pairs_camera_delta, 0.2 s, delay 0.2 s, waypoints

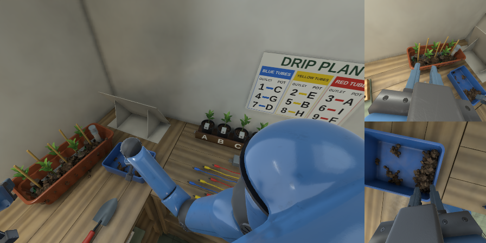R -205 214 775, -7 53 85, 100 0 9, 24. L -499 183 432, -53 -6 84, 78 -42 46, 26. Base. Camera 804, 0 -73 -68

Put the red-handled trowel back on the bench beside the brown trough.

R: position x=-26 y=+12 z=-35 rotation rx=+3.0 ry=-18.0 rz=-17.6 grip=+22 | L: position x=+0 y=+0 z=+0 | base forward=+0 left=+0 turn_left=+0.0
